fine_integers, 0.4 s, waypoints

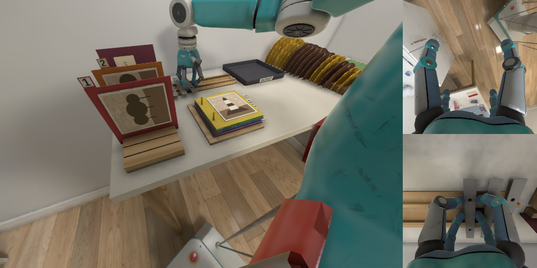R 524 -387 -1, 0 -1 -100, 92 38 0, 29, tips 0 -21 123, 22 0 122, 0 22 122, -21 0 122. L 344 467 347, 0 1 -100, 0 -100 -1, 126, tips 0 73 123, 73 0 123, 0 -73 123, -73 0 123. Base. Head -45 46. Camera 133 -57 248, 49 -49 -72, -71 -71 0
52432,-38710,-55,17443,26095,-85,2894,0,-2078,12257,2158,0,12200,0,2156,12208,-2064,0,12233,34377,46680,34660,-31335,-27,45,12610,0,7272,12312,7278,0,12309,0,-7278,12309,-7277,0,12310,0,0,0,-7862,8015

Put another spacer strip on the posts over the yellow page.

52428,-38673,376,17401,26230,-34,1413,0,-1859,12175,1759,0,12109,0,1758,12119,-1599,0,12032,34421,46684,34597,-31413,-4,13,12610,0,7272,12312,7280,0,12308,0,-7278,12309,-7278,0,12309,27,-9,8,-7842,8009
